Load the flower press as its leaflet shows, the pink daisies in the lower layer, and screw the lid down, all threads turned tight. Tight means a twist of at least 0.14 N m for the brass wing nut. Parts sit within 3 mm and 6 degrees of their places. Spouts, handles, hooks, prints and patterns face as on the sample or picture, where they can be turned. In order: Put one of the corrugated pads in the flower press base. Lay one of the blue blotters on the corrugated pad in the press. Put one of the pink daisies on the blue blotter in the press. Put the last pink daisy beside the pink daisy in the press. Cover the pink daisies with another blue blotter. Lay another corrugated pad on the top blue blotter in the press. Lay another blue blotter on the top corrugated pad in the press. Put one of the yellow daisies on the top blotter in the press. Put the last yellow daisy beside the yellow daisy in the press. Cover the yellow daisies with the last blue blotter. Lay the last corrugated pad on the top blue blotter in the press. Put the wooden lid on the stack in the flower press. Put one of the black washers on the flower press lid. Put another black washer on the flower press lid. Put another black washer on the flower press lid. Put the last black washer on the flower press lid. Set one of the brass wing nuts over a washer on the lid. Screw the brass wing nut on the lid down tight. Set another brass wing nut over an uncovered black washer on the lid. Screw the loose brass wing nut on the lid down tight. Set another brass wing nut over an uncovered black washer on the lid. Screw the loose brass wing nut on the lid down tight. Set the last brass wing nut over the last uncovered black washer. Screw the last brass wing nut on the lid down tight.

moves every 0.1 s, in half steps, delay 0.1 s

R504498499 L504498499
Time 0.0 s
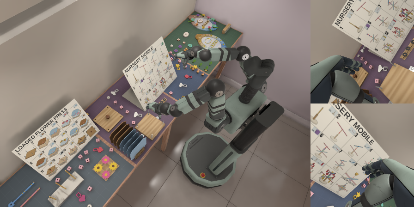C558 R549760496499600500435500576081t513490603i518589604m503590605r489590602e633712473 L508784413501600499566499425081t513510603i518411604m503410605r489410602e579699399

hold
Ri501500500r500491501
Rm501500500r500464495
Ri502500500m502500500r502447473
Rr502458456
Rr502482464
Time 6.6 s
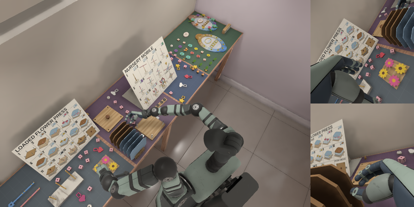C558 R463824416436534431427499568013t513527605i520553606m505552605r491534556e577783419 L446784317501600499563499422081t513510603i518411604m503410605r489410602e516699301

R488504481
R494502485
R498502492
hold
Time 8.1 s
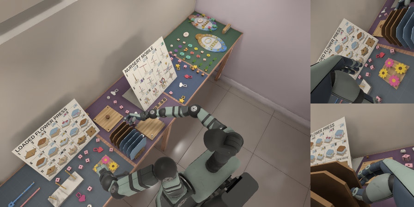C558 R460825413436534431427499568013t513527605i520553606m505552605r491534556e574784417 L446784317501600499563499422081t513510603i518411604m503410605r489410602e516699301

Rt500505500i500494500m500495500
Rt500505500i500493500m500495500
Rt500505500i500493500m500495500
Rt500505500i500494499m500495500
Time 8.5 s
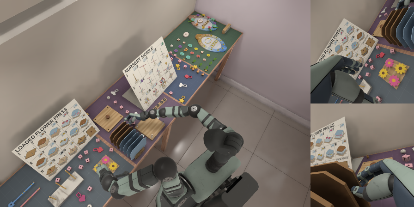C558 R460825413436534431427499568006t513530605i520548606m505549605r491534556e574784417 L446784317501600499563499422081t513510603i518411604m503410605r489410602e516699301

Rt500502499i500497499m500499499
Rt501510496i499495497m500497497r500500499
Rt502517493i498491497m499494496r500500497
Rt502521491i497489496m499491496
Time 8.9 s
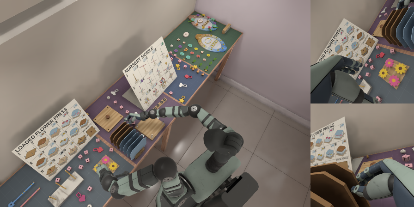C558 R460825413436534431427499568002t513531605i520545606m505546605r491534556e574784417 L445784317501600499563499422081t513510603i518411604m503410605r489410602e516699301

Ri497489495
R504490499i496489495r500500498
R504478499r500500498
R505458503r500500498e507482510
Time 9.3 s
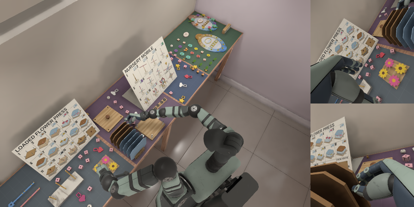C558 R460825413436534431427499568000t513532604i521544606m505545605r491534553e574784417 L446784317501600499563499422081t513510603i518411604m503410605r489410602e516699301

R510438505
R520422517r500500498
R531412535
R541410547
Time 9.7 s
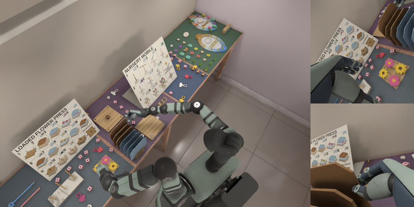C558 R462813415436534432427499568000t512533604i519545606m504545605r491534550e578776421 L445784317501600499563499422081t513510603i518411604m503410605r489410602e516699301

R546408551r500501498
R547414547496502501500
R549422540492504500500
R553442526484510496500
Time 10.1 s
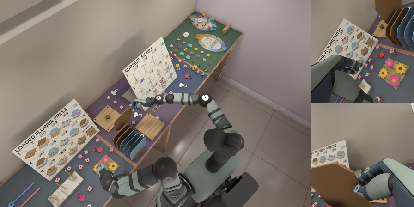C558 R470796424435534432427499568000t512533604i519545606m504545605r491535548e588764426 L446784317501600499563499422081t513510603i518411604m503410605r489410602e516699301

R557462509476518495500r500501499
R558484493465524495500e568502518
R558502483459528495500
R555514480457530494500
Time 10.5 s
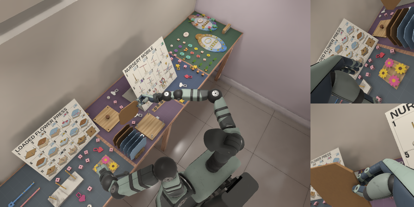C558 R482785428428523435436514576000t512533604i519545606m504545605r491536547e602760430 L446784317501600499563499422081t513510603i518411604m503410605r489410602e516699301

R552520479456532492500
R550528479458532491500
R548536480457532494500
R546540480457532494500
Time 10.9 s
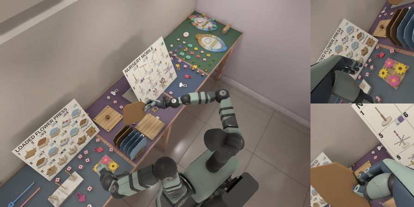C558 R491788424416510446453539580000t512533604i519545606m504545605r491536547e613762432 L446784317501600499563499422081t513510603i518411604m503410605r489410602e516699302

R544542481457530494500
R544540481457530494500
R544540479456530492500
R544538479456532492500
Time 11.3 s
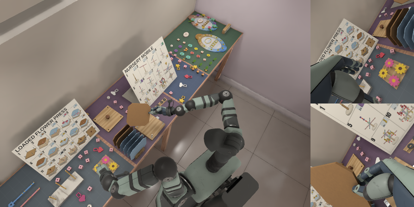C558 R502798421405499468476568569000t512533604i519545606m504545605r491536547e619765432 L446784317501600499563499422081t513510603i518411604m503410605r489410602e516699302

R544538479457532494500
R542540480457532494500
R541542482456530492500
R537544483456530492500
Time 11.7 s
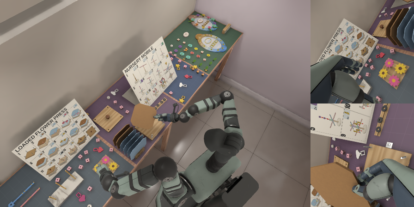C558 R510806417400497492493588547000t512533604i519545606m504545605r491536547e620767432 L446784317501600499563499422081t513510603i518411604m503410605r489410602e516699302

R531544485457532494500
R525546485457532494500e482516501
R521550488456532492500
R518546489460528493500 L502498499
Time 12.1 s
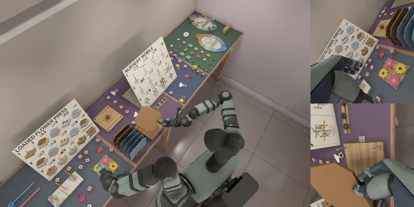C558 R517816415401503515505598517000t512533604i519545606m504545605r491536547e618768432 L446784317501600499563499422081t513510603i518411604m503410605r489410602e516699302

R512532492472520496500
R507520496483512499500
hold
hold
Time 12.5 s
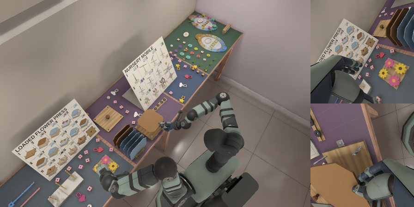C558 R520824414405511528509599493000t512533604i519545606m504545605r491536547e616771432 L446784317501600499563499422081t513510603i518411604m503410605r489410602e516699302

R501498498500500500500
hold
hold
R502498499498500499500
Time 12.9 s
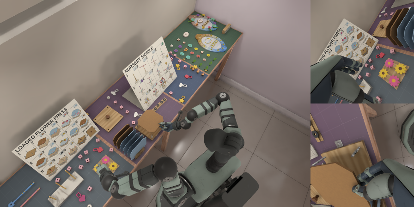C558 R520825414405511529509599492000t512533604i519545606m504545605r491536547e616771432 L446784317501600499563499422081t513510603i518411604m503410605r489410602e516699302

R500498500496500495500
R498498501493500492500
R498498501491500490500
R500502500491502490500
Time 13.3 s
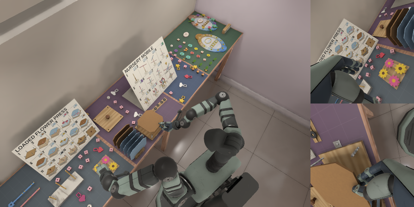C558 R519825414405517528514598488000t512533604i519545606m504545605r491536547e614769432 L446784317501600499563499422081t513510603i518411604m503410605r489410602e516699302

R500508500491502490500
R500520500494500493500
R500528500
R502536499
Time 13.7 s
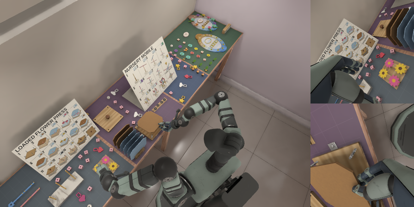C558 R519828414407523527519597483000t512533604i519545606m504545605r491536547e612768432 L446784317501600499563499422081t513510603i518411604m503410605r489410602e516699302

R502536499500500500500
R502534499
R502530499
R502524499
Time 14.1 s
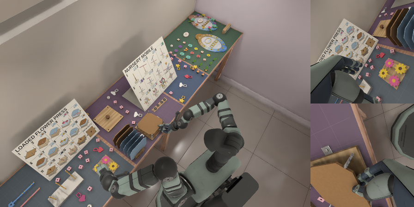C558 R519836414407524527520597483000t512533604i519545606m504545605r491536547e611772432 L446784317501600499563499422081t513510603i518411604m503410605r489410602e516699302

R500514500
R502506499
hold
hold
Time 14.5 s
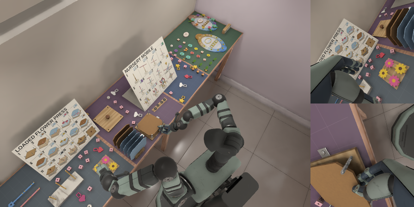C558 R519839415407524528519597483000t512533604i519545606m504545605r491536547e611775432 L446784317501600499563499422081t513510603i518411604m503410605r489410602e516699302

hold
hold
hold
R499498498
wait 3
Rt501510497i500495498m500496498
Rt499500500i500499500m500499500
Rt500499500i500501500m500501500
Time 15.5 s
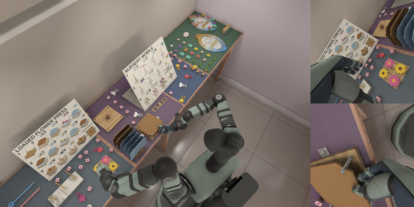C558 R519839414407524528519597483001t512532605i519545606m505546605r491536547e611775432 L446784317501600499563499422081t513510603i518411604m503410605r489410602e516699302

hold
Rt500500499i499501500m500501500
Ri499501500m500501500
Rt500498500i499503500m500503500
Ri500502500
Rt500499500m500501500
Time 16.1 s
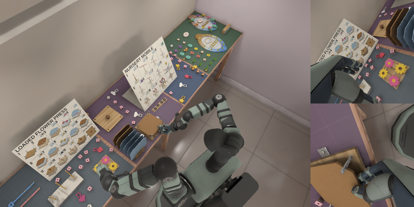C558 R519839414407524527519597483005t512530604i518547606m505548605r491536547e611775432 L446784317501600499563499422081t513510603i518411604m503410605r489410602e516699302

hold
hold
R505500496i500501500r500499502
R508500493r500499503
R514502490
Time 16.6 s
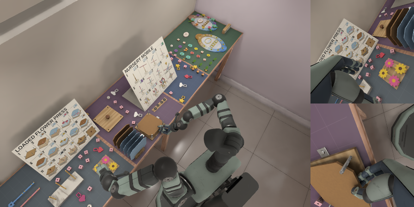C558 R519839414407524527519597483008t512529604i518549606m505549605r491535548e611775432 L446784317501600499563499422081t513510603i518411604m503410605r489410602e516699302

R516504489
R516506489
R518502489i500501499
R517496487
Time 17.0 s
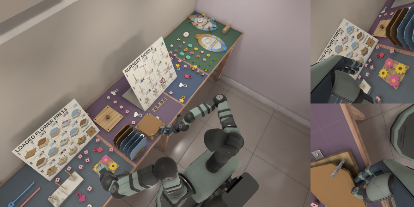C558 R522840412407524527519597483008t512529604i518550606m505549605r491535550e613776432 L446784317501600499563499422081t513510603i518411604m503410605r489410602e516699302

R517478487r500500501
R516452489t501500500i501500500r500499503e507472502
R512440492m501500500r500499504e505464503
R507448494i501499500r500499504e498464501
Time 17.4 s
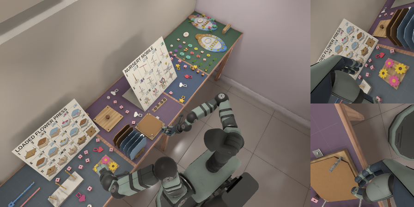C558 R525833409407523527519597483008t512529604i519550605m505549605r491534552e615773432 L446784317501600499563499422081t513510603i518411604m503410605r489410602e516699302

R503466495e496474499
R501484498e498492501
Rr500500501
hold
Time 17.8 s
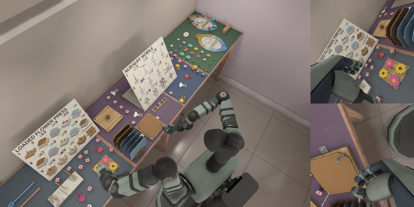C558 R526827409407524527520597483008t513529604i520550605m506549605r491534555e615768432 L446784317501600499563499422081t513510603i518411604m503410605r489410602e516699302

hold
R499498496506496500500t500498500i500502500m500502500
R494498493515488500500
R488496489525480501500
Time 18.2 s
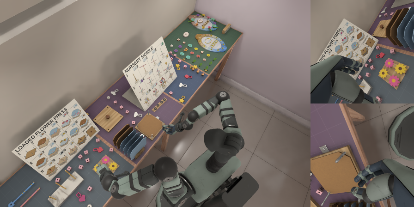C558 R526827409407523527520597485008t513529604i520550605m506550605r491534555e614768432 L446784317501600499563499422081t513510603i518411604m503410605r489410602e516699302

R484496488534474503500
R483496484538468502500
R483496486538468502500
R481494485538468503500
